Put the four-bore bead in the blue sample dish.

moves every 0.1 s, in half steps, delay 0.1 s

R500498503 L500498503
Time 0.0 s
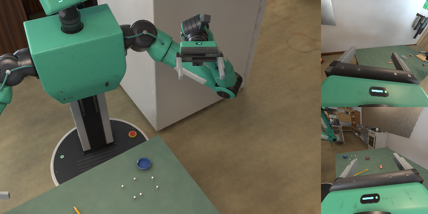C548 R398714349600508503505472404110e317767416 L531675434504508400400497496110e568752506

L499500502
L494506495502502501500
L485514484507504504500
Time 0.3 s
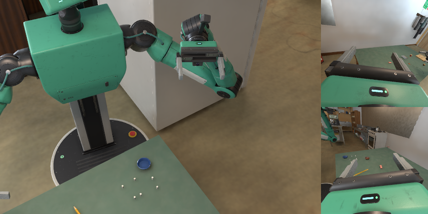C548 R399714349600508503505472404110e317767416 L531675433504508400400497496110e568752506

L475526474512506505500
L465538464516508506500e497498482
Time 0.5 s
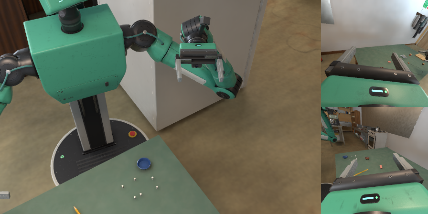C548 R399714349600508503505472404110e317767416 L529678431502512401400495498110e568752504

L455550457520510507500e495496478
L448558453525512508500e495494475
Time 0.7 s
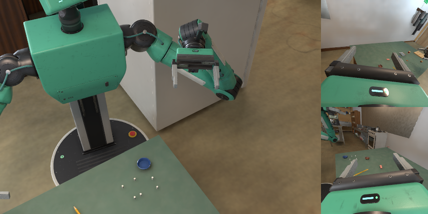C548 R398714349600508503505472404110e317767416 L526681428499516401400494500110e568752503

L438570450529512509500e492494467
L429582450533512507500e490492462
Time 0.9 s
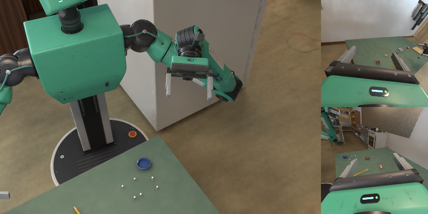C548 R398714349600508503505472404110e317767416 L520688422494525403400491504110e567751500

L424592454535510506500e490490462
L422598462537510503500e488488461
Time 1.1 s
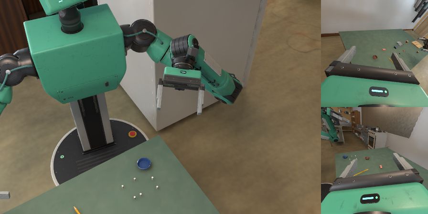C548 R398714349600508503505472404110e317767416 L513697416489537408401487506110e566750496

L421604469538508501500e488488458
L424608478540506500500e487486460
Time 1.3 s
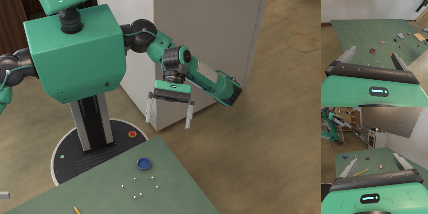C548 R398714349600508503505472404110e317767416 L504708412486549414401485508110e565749492

L429610487539506497500e487486463
L436608495538504493500e489484464
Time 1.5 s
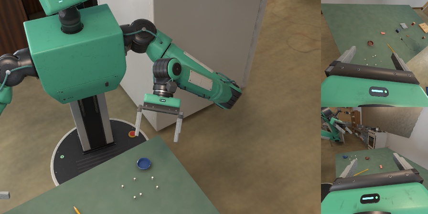C548 R398714349600508503505472404110e317767416 L495720409484561423402484508110e563747487

L444606504535502490500e490482465
L456598512530500489500e489484470
